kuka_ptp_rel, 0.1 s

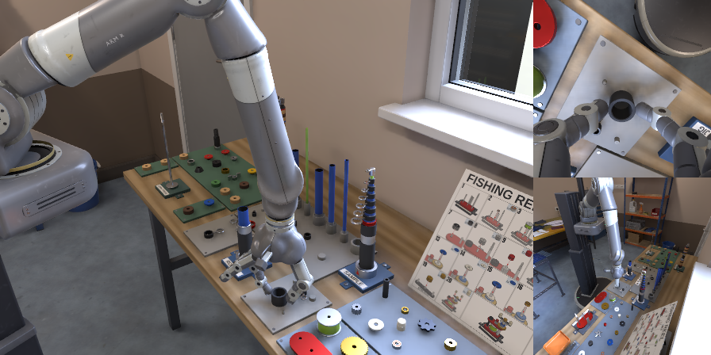R joints 45 58 1 110 -3 16 -150, 396 -313 34, -1 4 -100, -19 98 4, 35, tips 0 -30 176, 30 124 157, 0 28 178, -30 123 158. Torso joints 894. Base. Camera -266 -850 763, 68 57 -46, 63 -78 -4

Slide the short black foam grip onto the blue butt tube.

GRIP(17.7)
SET_index({index_x 0.0, index_y -1.1, index_z 1.3})
SET_ring({ring_x 0.0, ring_y -1.1, ring_z 1.3})
